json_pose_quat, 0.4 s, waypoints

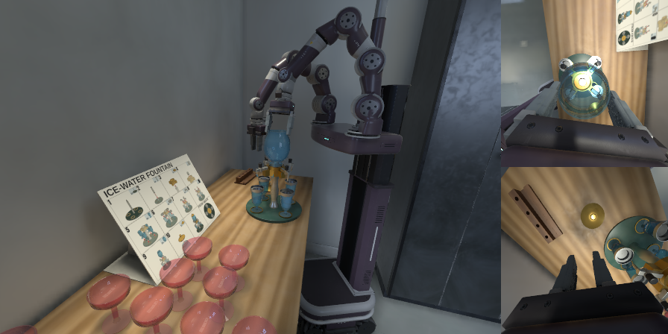R 444 -120 242, -1 0 -100, -64 77 0, 31. L 387 100 365, 17 19 -97, 78 -63 1, 87. Base. Camera 622 1030 507, -12 -95 -30, -99 12 1
{"right": {"position": [0.444, -0.120, 0.242], "rotation": [0.003, 0.338, -0.941, 0.000], "gripper": 0.031}, "left": {"position": [0.387, 0.100, 0.365], "rotation": [0.049, -0.894, -0.429, -0.118], "gripper": 0.087}, "base": [0.000, 0.000, 0.000]}

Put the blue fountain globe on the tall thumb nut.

{"left": {"position": [0.387, 0.100, 0.349], "rotation": [0.049, -0.894, -0.429, -0.119], "gripper": 0.077}}
